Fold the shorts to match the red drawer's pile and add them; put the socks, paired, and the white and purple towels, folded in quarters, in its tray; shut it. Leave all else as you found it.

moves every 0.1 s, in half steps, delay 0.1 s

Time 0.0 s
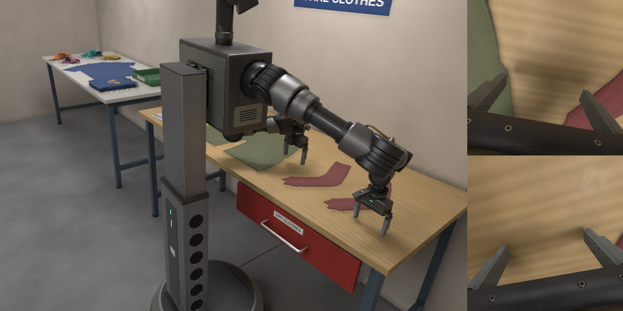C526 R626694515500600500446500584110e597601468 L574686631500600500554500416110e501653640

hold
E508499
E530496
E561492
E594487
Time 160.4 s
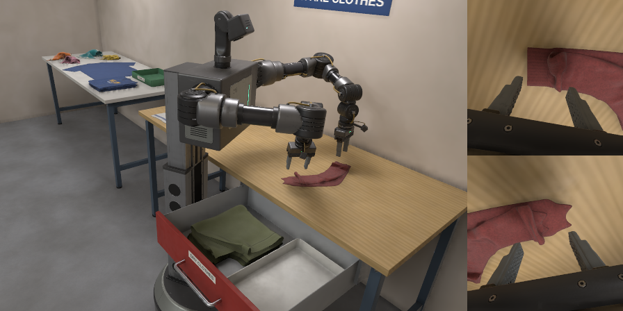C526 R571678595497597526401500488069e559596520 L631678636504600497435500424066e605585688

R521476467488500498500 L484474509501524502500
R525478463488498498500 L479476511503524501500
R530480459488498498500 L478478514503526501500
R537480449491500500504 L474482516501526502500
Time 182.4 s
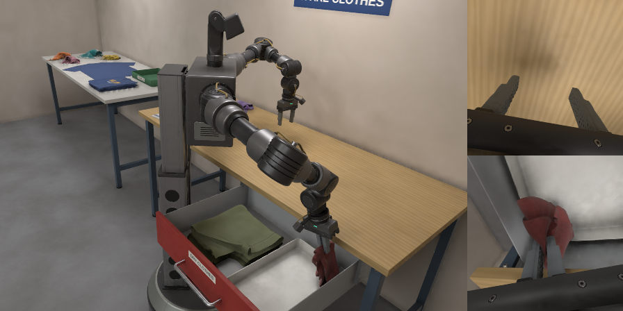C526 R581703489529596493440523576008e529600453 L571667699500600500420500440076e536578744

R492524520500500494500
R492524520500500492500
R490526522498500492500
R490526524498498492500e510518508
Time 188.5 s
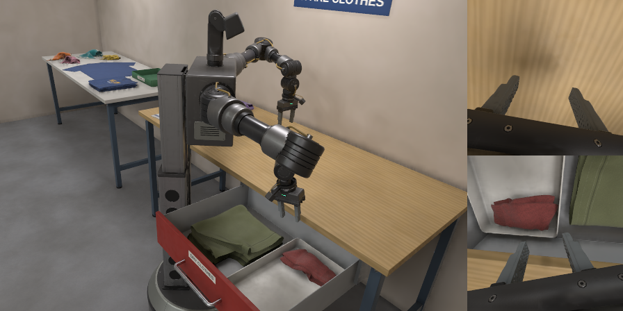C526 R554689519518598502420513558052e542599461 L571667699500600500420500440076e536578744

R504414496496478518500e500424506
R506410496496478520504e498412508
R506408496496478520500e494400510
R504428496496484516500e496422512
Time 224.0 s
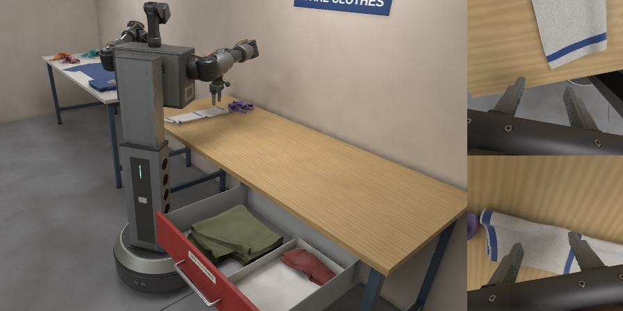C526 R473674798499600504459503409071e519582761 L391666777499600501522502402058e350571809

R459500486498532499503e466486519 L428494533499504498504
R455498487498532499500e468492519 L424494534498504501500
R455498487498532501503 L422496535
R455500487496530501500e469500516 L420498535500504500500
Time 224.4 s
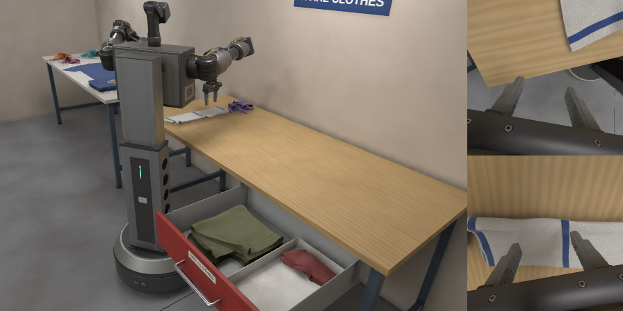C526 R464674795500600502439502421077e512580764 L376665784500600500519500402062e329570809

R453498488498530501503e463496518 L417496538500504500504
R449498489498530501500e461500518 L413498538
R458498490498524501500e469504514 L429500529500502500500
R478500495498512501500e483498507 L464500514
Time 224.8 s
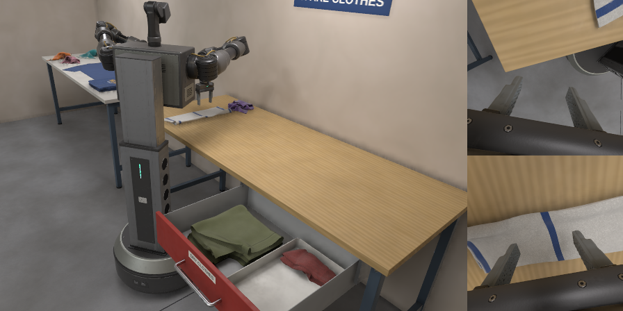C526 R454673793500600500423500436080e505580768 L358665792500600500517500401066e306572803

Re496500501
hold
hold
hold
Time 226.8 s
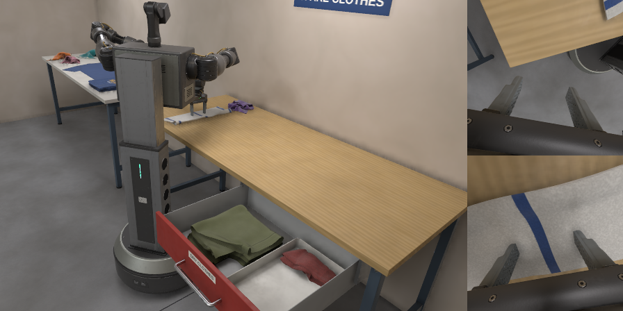C526 R445695799500600499421499438083e492597774 L356665793500600500516500401066e300573801

R499510498502500499497
R500510500
hold
hold
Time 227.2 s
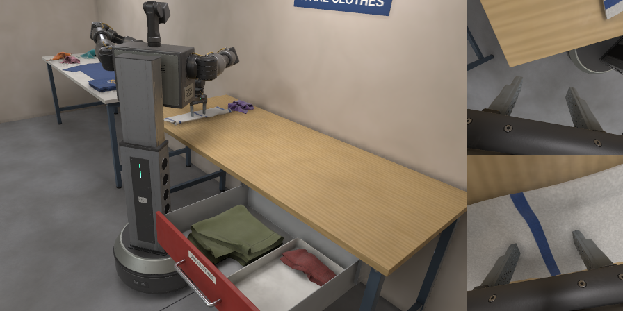C526 R445695799500600500421500438081e492597774 L356665793500600500516500401066e300573801

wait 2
R500508500498500501490
R500508500498500501490
R501508498500500500503
hold
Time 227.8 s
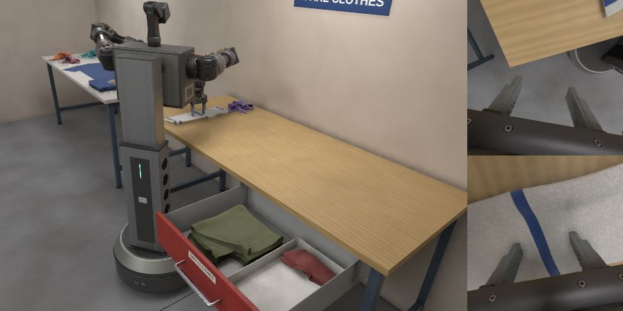C526 R445695799500600500421500438071e492597774 L356665793500600500516500401066e300573801

R502508499500500500490
hold
hold
hold
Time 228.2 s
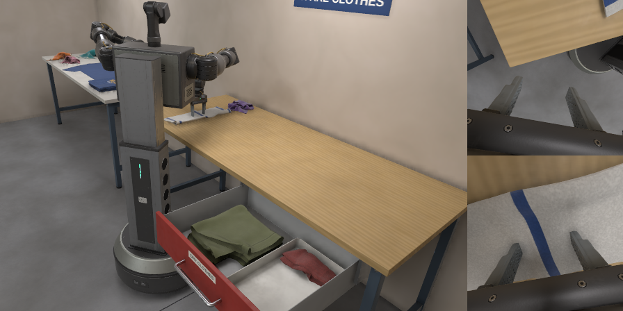C526 R445695799500600500421500438067e492597774 L356665793500600500516500401066e300573801

R499508498
hold
R499508498498500501490
R499508498498500501490
hold
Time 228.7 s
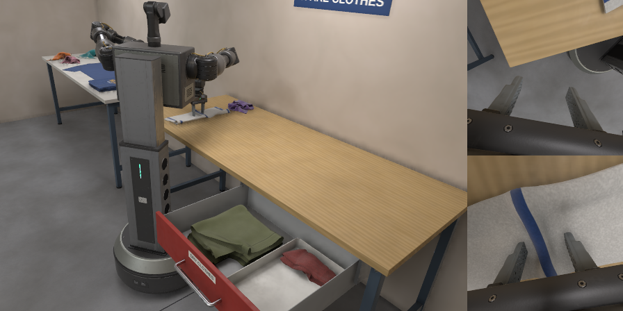C526 R445695799500600500421500438055e492597774 L356665793500600500516500401066e300573801

hold
R502508499500500500490
R502508499500500500490
hold
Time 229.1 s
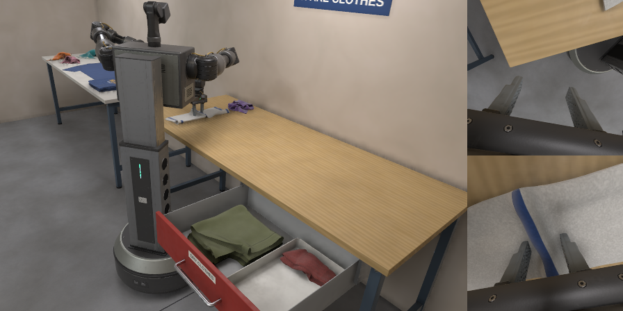C526 R445695799500600500421500438045e492597774 L356665793500600500516500401066e300573801

hold
R501508498500500500491
hold
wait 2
R501508498498500501490
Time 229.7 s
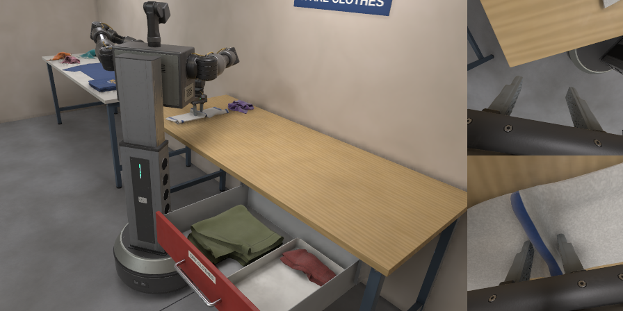C526 R445695799500600501421500438037e492597774 L356665793500600500516500401066e300573801

R501508498498500501490
R502508499498500501503
hold
R499508498500502500492
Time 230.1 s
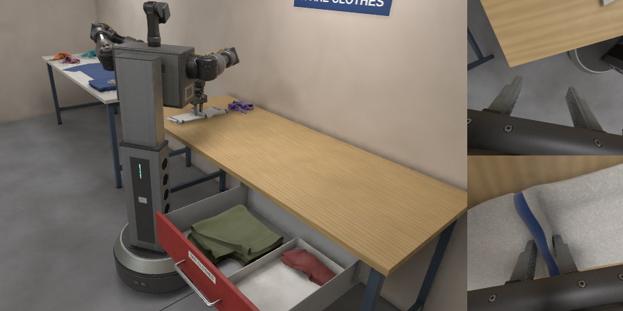C526 R445695799500600500421500438027e492597774 L356665793500600500516500401066e300573801

R499508498500502500490
R501508498500500500490
hold
hold
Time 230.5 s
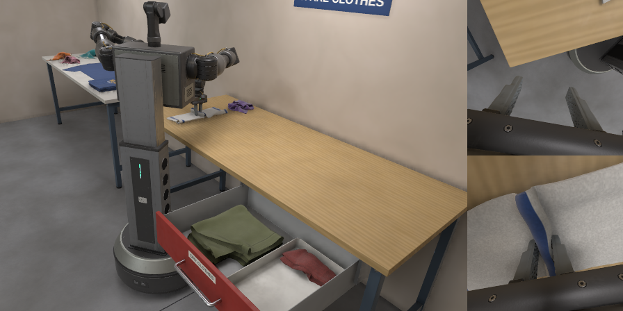C526 R445695799500600500421500439021e492597774 L356665793500600500516500401066e300573801

hold
R502508499498500501490
hold
hold
hold
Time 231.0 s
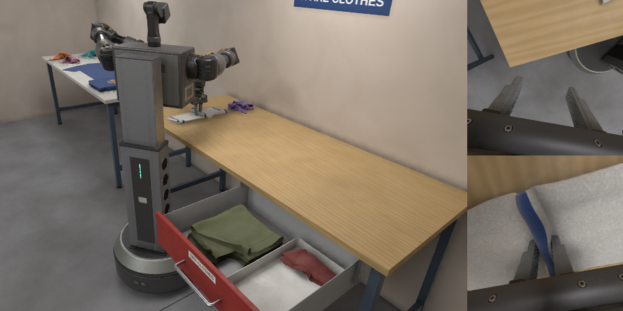C526 R445695799499600500421500438015e492597774 L356665793500600500516500401066e300573801

R499510498499500498493
R499510498499500498493
R499508496498500501495
R499508496498500501495
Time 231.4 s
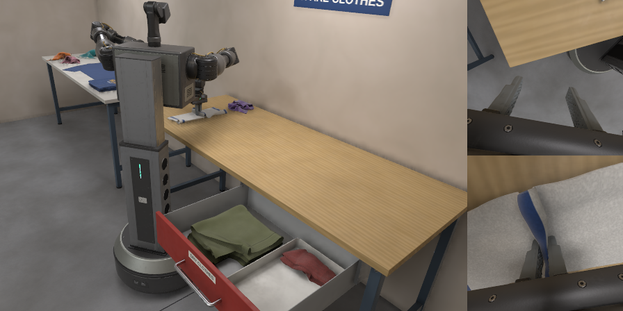C526 R445695799500600500421501438010e492597774 L356665793500600500516500401066e300573801

R499510496498500501495
hold
hold
hold
R499504498
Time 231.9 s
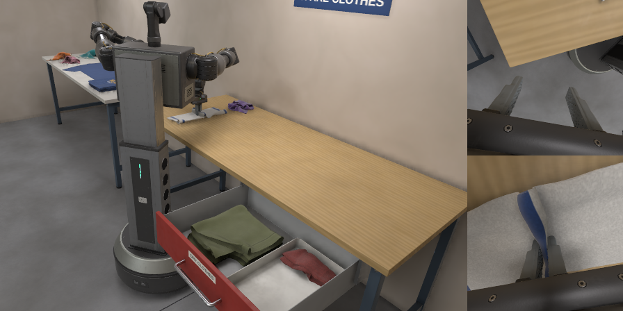C526 R445695799500600500421500438010e492597774 L356665793500600500516500401066e300573801

R499498496
R499492496500500500500
R499484498
R500476500
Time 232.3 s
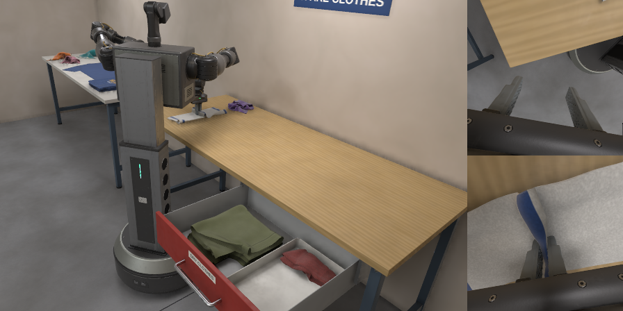C526 R445694799500600500421500438009e492596774 L356665793500600500516500401066e300573801

R500472500
R500468500
R500466500
R500460500
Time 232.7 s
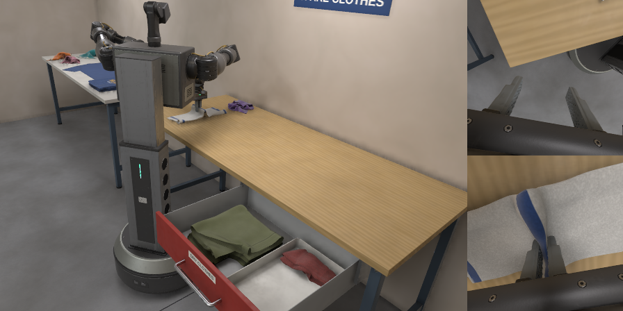C526 R445687799500600500421500438009e493591774 L356665793500600500516500401066e300573801

R502454499
R501444498e503454495
R502436499e500444494
R500430500e499428490
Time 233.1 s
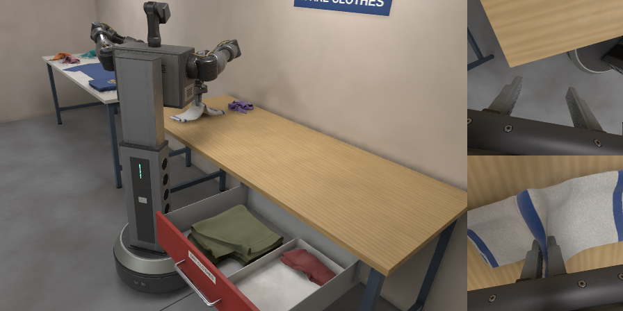C526 R445678799500600500421500438009e494586773 L356665793500600500516500401066e300573801

R502426499e499428488
R501424498e500432485
R501426498
R501430498
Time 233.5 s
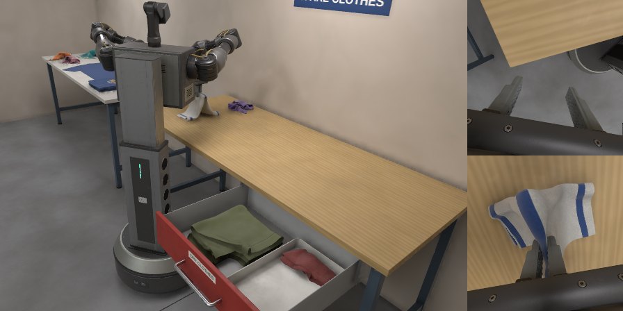C526 R445662799500600500421500438009e494571771 L356665793500600500516500401066e300573801

R503434497e502448483
R504440493e499442480
R507444488e504444476
R511450479e512456476
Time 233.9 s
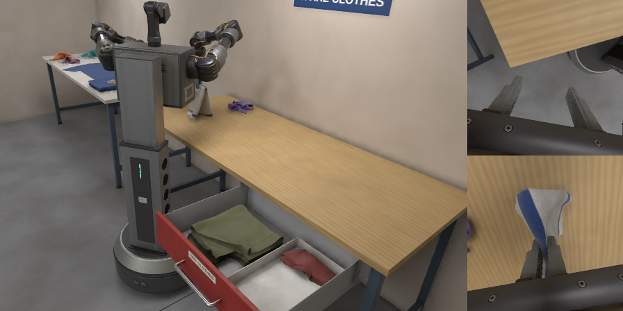C526 R446649798500600500421500438009e495560767 L356665793500600500516500401066e300573801

R514452474e521464476
R517454469e522468475
R517458469e522470475
R511474480e514482484
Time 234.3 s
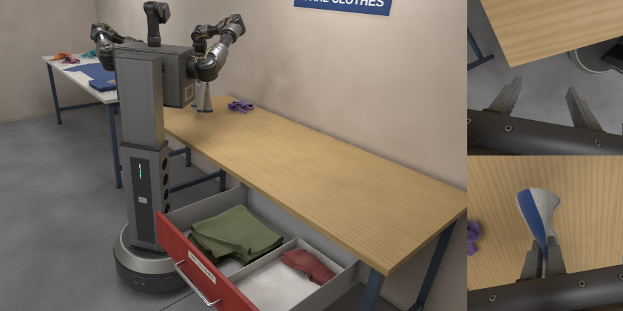C526 R449639792500600500421500438009e498552762 L356665793500600500516500401066e300573801

R502490493e504492493
hold
hold
R500500500
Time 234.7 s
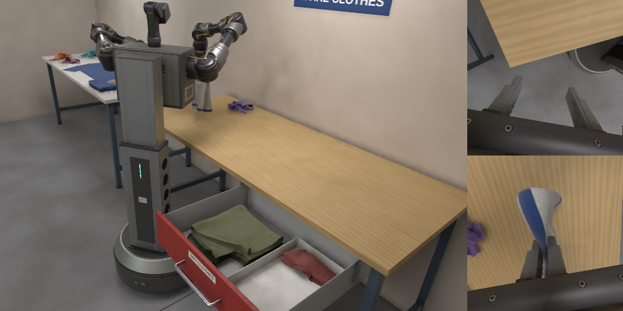C526 R449637790500600500421500439009e500550760 L356665793500600500516500401066e300573801

hold
R503500497
hold
R502500499
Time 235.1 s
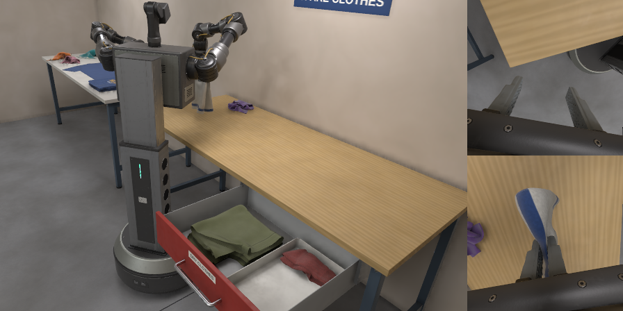C526 R450637790500600500421500438009e500550759 L356665793500600500516500401066e300573801

hold
hold
hold
hold
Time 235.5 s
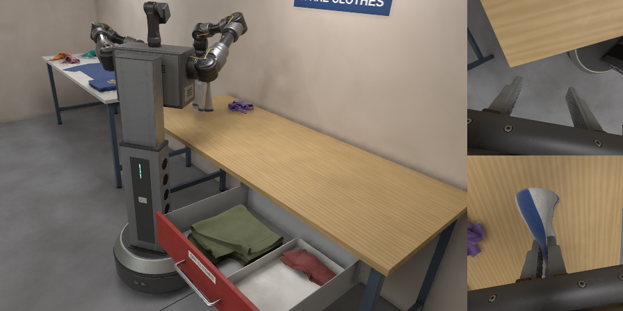C526 R450637790500600500421500438009e501550759 L356665793500600500516500401066e300573801

hold
hold
hold
hold
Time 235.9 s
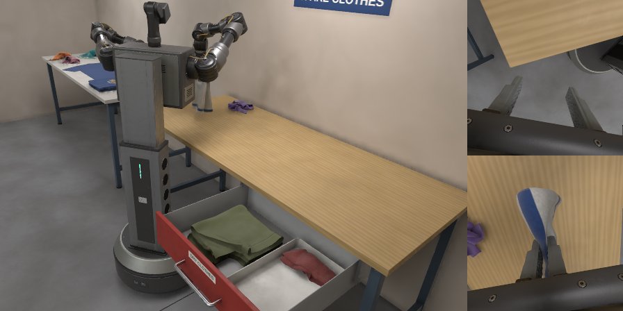C526 R450637790500600500421500438009e501550759 L356665793500600500516500401066e300573801

hold
hold
hold
hold
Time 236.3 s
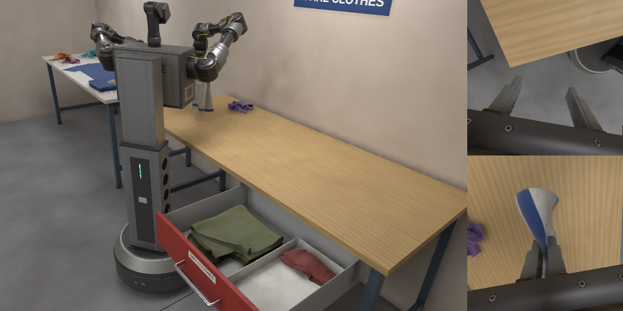C526 R450637790500600500421500438009e501550759 L356665793500600500516500401066e300573801

hold
hold
hold
hold
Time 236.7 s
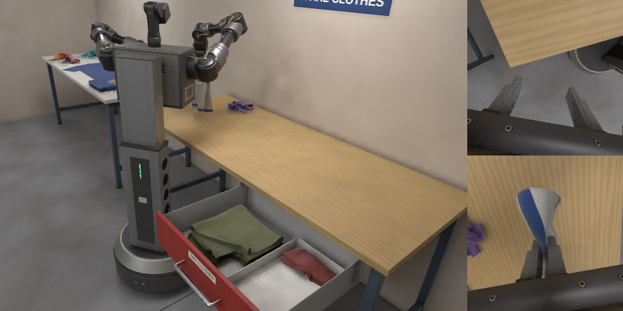C526 R450637790500600500421500438009e501550759 L356665793500600500516500401066e300573801

hold
hold
hold
hold
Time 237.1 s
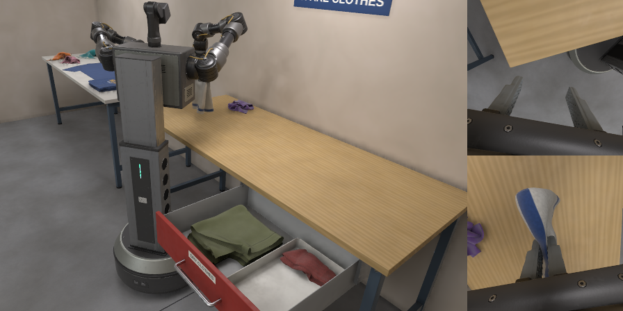C526 R450637790500600500421500438009e501550759 L356665793500600500516500401066e300573801

hold
hold
hold
hold
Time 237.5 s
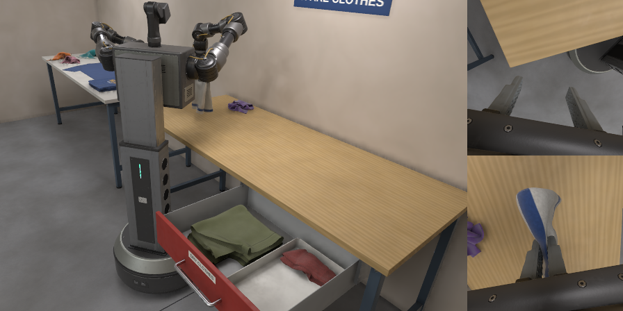C526 R450637790500600500421500438009e501550759 L356665793500600500516500401066e300573801

hold
hold
hold
hold
B498500494
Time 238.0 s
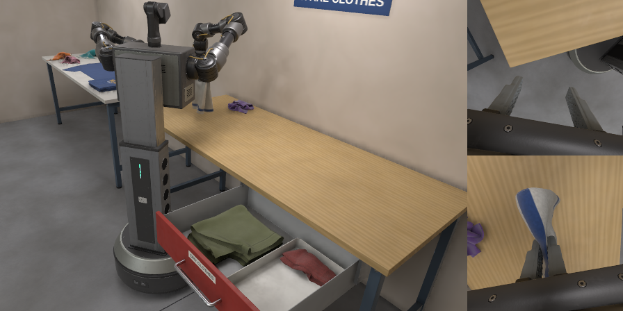C526 R450637790500600500421500438009e501550759 L356665793500600500516500401066e300573801

B494500482
B490500468
R505498495 B486501455
L505496496 B482501444
